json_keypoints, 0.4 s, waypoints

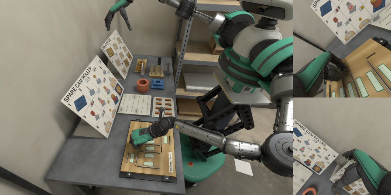R 655 -159 432, -3 1 -100, 100 0 -3, 96, tips 15 -12 123, 21 106 124, 4 106 125, -13 107 122, -28 104 102. L 533 298 42, 10 8 -99, -99 6 -10, 0, tips 16 -40 124, 24 -52 126, 7 -52 125, -10 -43 56, -22 -42 51. Base. Camera 506 624 657, -1 -73 -68, -100 -1 3
{"right": {"points": [659.1, -160.5, 552.3, 597.4, -159.4, 434.2, 713.3, -159.0, 430.5], "thumb": [15.0, -12.0, 123.1], "index": [21.1, 105.6, 124.2], "middle": [3.9, 106.3, 125.3], "ring": [-12.5, 106.7, 121.6], "little": [-28.2, 104.4, 102.2]}, "left": {"points": [521.1, 287.7, 160.9, 523.5, 298.4, 40.9, 543.4, 297.2, 42.9], "thumb": [15.7, -40.0, 124.2], "index": [24.3, -51.6, 125.8], "middle": [7.1, -52.1, 125.4], "ring": [-10.0, -43.4, 55.6], "little": [-22.1, -41.9, 50.7]}, "base": [0.0, 0.0, 0.000]}

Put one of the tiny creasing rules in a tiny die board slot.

{"right": {"points": [659.3, -160.8, 552.2, 597.5, -159.7, 434.1, 713.5, -159.3, 430.4]}, "left": {"points": [520.9, 293.5, 158.8, 522.7, 299.5, 38.6, 543.0, 298.5, 40.5], "thumb": [18.4, -57.9, 117.2], "index": [21.5, -43.5, 122.5], "middle": [5.8, -43.6, 121.2], "ring": [-10.1, -43.6, 55.5], "little": [-21.7, -41.9, 50.6]}, "base": [0.1, -0.2, 0.000]}
